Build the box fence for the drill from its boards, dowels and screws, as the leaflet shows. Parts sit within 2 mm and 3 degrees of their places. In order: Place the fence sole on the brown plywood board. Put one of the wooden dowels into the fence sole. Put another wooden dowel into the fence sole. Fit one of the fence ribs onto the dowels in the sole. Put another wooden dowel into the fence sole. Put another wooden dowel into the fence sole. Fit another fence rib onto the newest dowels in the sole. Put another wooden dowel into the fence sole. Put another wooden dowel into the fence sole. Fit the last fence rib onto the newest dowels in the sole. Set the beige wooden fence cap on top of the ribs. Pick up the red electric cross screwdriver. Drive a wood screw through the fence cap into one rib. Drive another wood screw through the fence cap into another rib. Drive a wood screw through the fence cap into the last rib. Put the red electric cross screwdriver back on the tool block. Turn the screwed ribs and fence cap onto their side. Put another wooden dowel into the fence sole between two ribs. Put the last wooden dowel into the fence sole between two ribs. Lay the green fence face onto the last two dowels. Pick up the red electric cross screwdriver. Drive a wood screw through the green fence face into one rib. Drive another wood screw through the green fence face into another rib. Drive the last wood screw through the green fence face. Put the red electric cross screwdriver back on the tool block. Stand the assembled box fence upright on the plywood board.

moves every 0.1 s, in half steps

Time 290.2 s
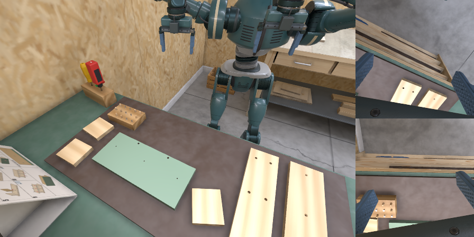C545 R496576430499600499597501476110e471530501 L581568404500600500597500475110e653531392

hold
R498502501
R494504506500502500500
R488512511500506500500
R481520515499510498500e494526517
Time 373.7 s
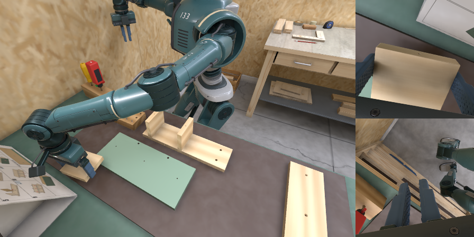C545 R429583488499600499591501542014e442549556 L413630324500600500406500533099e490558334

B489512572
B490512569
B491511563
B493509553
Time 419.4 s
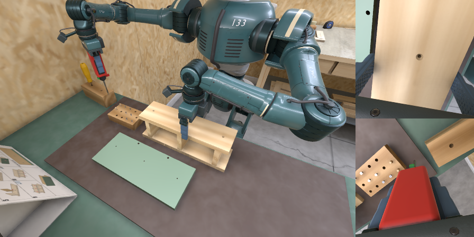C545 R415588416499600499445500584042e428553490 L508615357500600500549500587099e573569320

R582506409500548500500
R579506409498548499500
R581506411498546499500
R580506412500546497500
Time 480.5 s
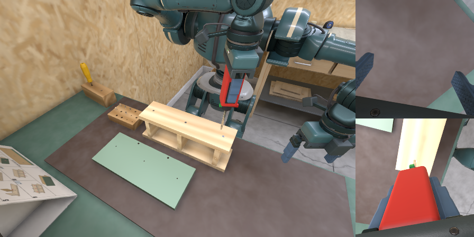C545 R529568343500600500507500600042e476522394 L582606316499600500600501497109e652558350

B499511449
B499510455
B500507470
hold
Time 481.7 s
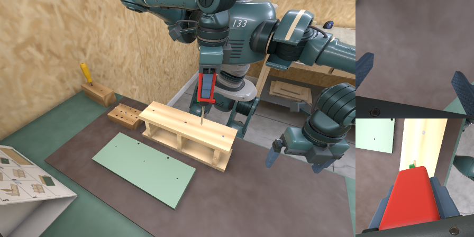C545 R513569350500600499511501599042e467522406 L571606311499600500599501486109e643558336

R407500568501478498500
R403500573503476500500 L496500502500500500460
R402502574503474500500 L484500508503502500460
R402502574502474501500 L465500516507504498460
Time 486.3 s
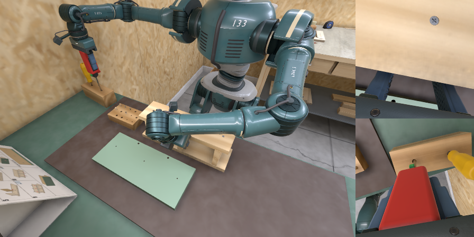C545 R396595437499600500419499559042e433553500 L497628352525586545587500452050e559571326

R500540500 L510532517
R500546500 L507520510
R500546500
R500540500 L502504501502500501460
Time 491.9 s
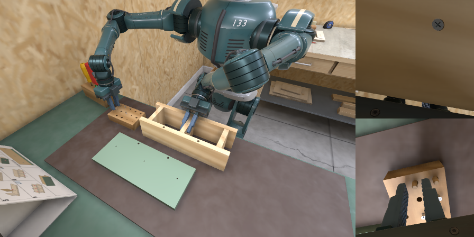C545 R421629404500600500549500587021e426558477 L502623360458550425587501451017e536551341

R500518500
R500510500
hold
hold
R500500500500500500479
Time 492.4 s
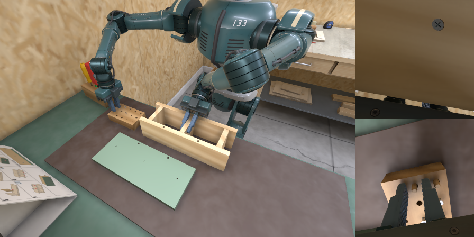C545 R421631404500600500549500587021e426559477 L502623360458550425587501451017e536551341

hold
hold
hold
hold
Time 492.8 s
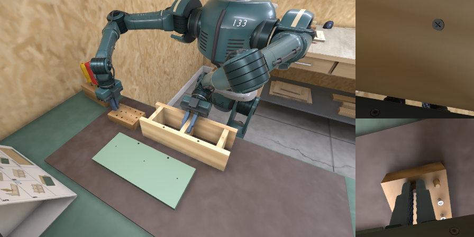C545 R421631404500600500549500587007e426559477 L502623360458550425587501451017e536551341

hold
hold
L502504501498500499500
hold
hold
L502496501500500500500
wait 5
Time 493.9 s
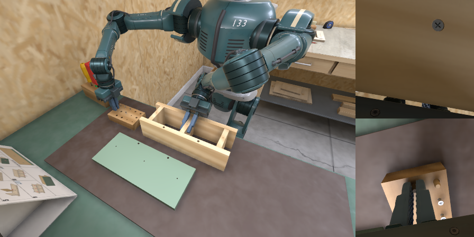C545 R421631404500600500549500587006e426559477 L502623360457550425587501451017e536551341

hold
hold
L500500500500500500522
hold
R500500500
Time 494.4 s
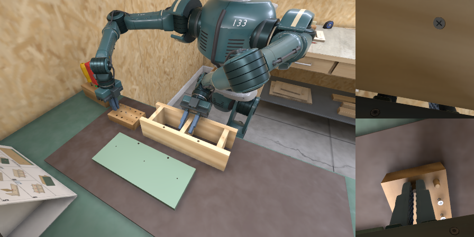C545 R421631404500600500549500587006e426559477 L502622360457550425587501451036e536551341

hold
hold
hold
hold
L500502500e495494506
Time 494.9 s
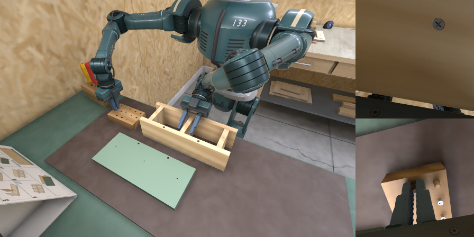C545 R421631404500600500549500587006e426559477 L502623360457550425587501451039e536551341

R500498500 L500496500498500499500e490482513
R500492500 L499462502e492442517
R500484500 L500428500500500500500e503410520
R500472500 L502410497503496502500e521402508
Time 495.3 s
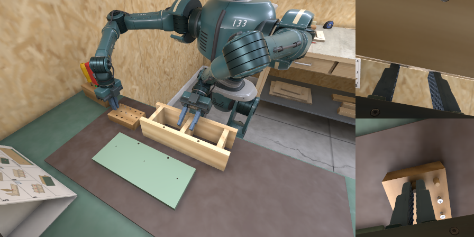C545 R421630404500600500549500587006e426559477 L502615360458550424587500451039e535540344

R500460500 L510418490507490508540e535410496
R501444498 L528450473523474520540e553448472
R506432495 L543480455536456532540
R520428483 L552498447542446537540
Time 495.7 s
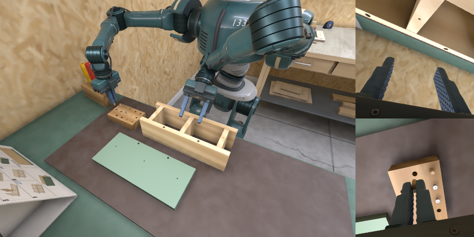C545 R422620404500600500549501587006e426555478 L506604356463555425592514464056e546528338

R539432472501496498500 L553502445544444538540
R561450458500494500500 L554502448544446538540
R579472444500494500500 L554502448544446538500
R593490435500492500500 L551502451542446537500
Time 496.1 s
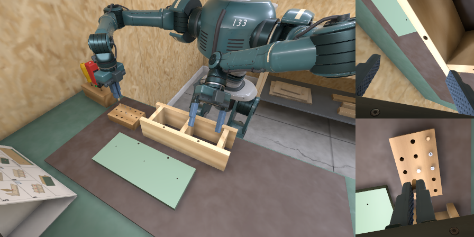C545 R432608397500600499546501589006e425552470 L517604345475570433589544512092e571532323

R601498431501492498500e503488410 L550502450542446537500
R604502431500490500500e510488400 L550500450542446537500
R603500429500490500500 L550498450541444536500
R603500429500492500500 L550498450536440532500
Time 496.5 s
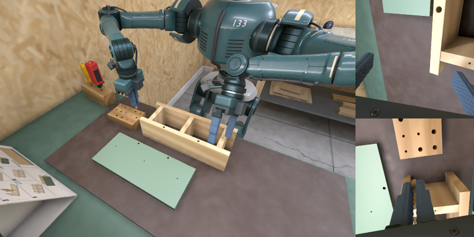C545 R456607381499600500539500592006e427550449 L529604333478584450555553564110e602539319

R601500431498492499500 L551500448534436525500
R603500429498492499500 L552500447531430518500e576512519
R603500429498492499500 L554498448529428512500
R603502429500490500500 L553496449527426508500
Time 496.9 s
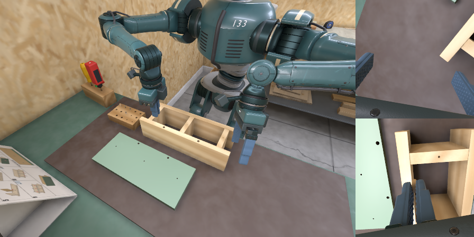C545 R478607366500600500534500594006e436550427 L540604322487592462507539592110e619543323

R601500431500490500500 L553498449527426508500
R603500429498492499500 L554498451527426508500
R601500431498492499500 L554498451527426508500
R591500438498492499500 L550498453527428508500
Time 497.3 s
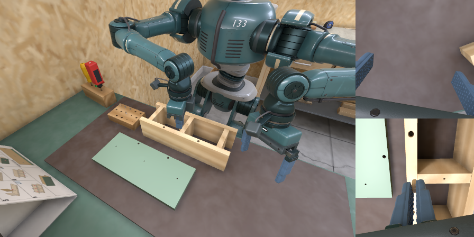C545 R497607352500600501529499596006e452551408 L550603312498597476461522589110e627546326

R574500448498494499500 L547496453527428508500
R550500463497496500500 L542496457524434505500e520504510
R530500477497496500500 L536498465519446504500e516498509
R513500490 L524498475513462502500
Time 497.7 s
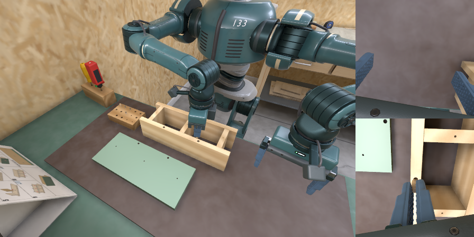C545 R511607343500600500525500597006e463551399 L560602303501600495421504561110e632547328

L514498485509476502500
hold
hold
hold
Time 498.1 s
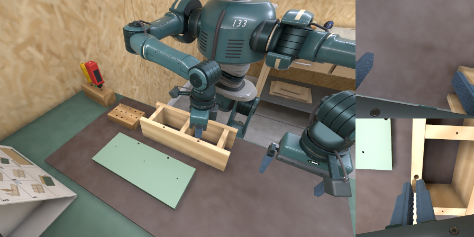C545 R512607342500600500524500597006e463551399 L562602300500600500413500549110e632547329

R502502501
R503504502 L501500498
R502504504
hold
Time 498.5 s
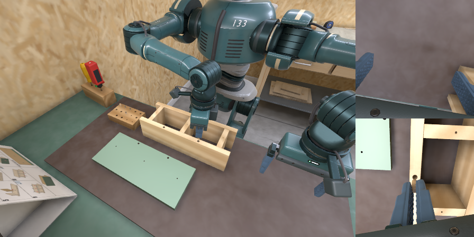C545 R513608342500600500524500597006e463551399 L562602300500600500413500549110e632547329

hold
hold
R500502500
R500504500
R500508500
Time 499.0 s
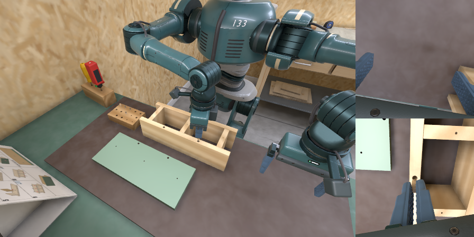C545 R512609343500600500524500597006e463552399 L562602300500600500413500549110e632547329

R500512500500502500500
R500514500
R500514500
R500516500
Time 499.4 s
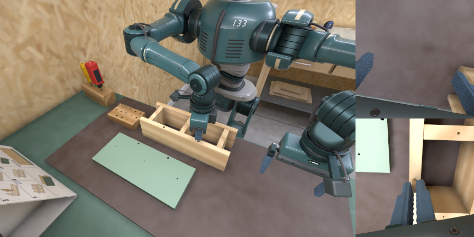C545 R512612343500600500525500597006e463553399 L562602300500600500413500549110e632547329

R500518500
R500522500
R500528500500502500500
R500530500
